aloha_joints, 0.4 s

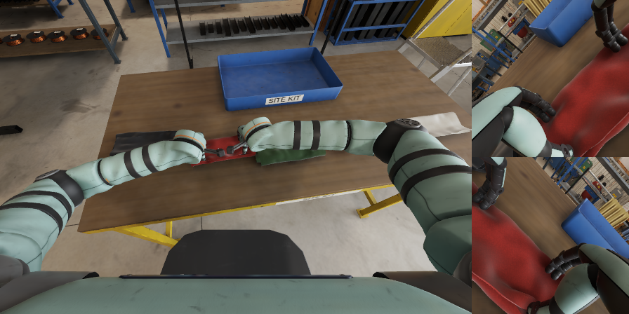R joints 65 35 -79 102 52 -81 105, 477 -24 19, 0 3 -100, 98 18 1, 45, tips 12 10 105, 18 68 106, 3 68 105. L joints 42 39 -58 114 49 -108 117, 449 118 19, 3 -3 -100, -98 -19 -2, 44, tips 13 -11 104, 18 -67 105, 3 -68 105. Torso joints 304. Base. Head 0 55. Camera 99 0 558, 52 0 -86, 0 -100 0
[0.732, 0.676, -1.017, 1.995, 0.860, -1.883, 2.038, 0.55, 0.013, -0.011, 0.104, 0.018, -0.067, 0.105, 0.003, -0.068, 0.105, 1.137, 0.604, -1.384, 1.775, 0.909, -1.415, 1.834, 0.56, 0.012, 0.010, 0.105, 0.018, 0.068, 0.106, 0.003, 0.068, 0.105, 0.304, 0.000, 0.000, 0.000, 0.000, 0.959]

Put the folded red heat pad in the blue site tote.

[0.730, 0.673, -1.021, 1.987, 0.849, -1.872, 2.036, 0.55, 0.013, -0.010, 0.104, 0.018, -0.068, 0.105, 0.004, -0.068, 0.105, 1.132, 0.600, -1.386, 1.768, 0.902, -1.409, 1.832, 0.55, 0.012, 0.011, 0.104, 0.018, 0.068, 0.106, 0.003, 0.068, 0.105, 0.304, 0.000, 0.000, 0.000, 0.000, 0.959]
